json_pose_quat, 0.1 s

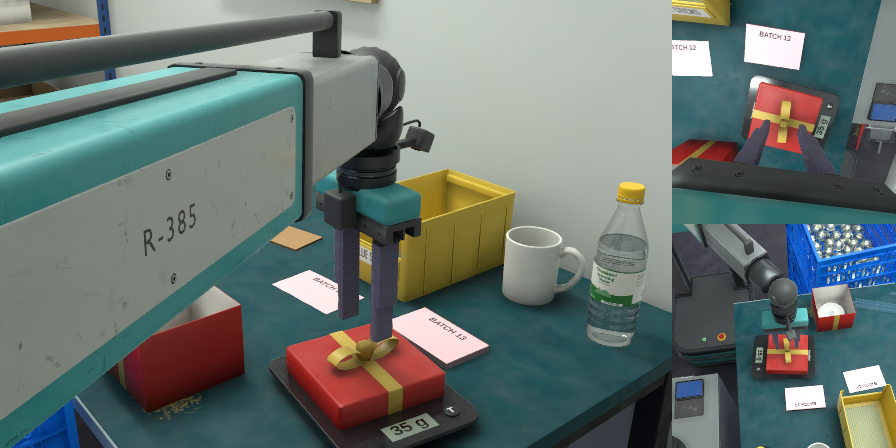R 625 384 103, 0 0 -100, -6 -100 0, 52. Camera 133 -193 527, 57 73 -38, 79 -62 0
{"arm": {"position": [0.625, 0.384, 0.103], "rotation": [0.002, 1.000, -0.029, 0.000], "gripper": 0.052}}

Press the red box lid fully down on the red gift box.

{"arm": {"position": [0.625, 0.384, 0.088]}}
